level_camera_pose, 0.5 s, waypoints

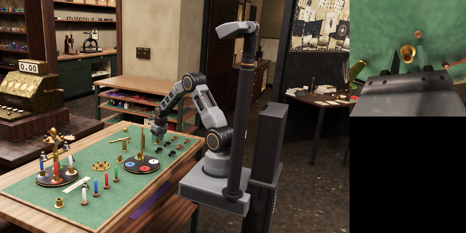R -77 690 1691, -13 98 12, 65 0 76, 43. Base. Camera 731, 1 30 95, 100 -4 0
R481672673487598512565500576043 B500500500

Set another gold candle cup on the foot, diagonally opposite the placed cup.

R481674673487598512565500576001
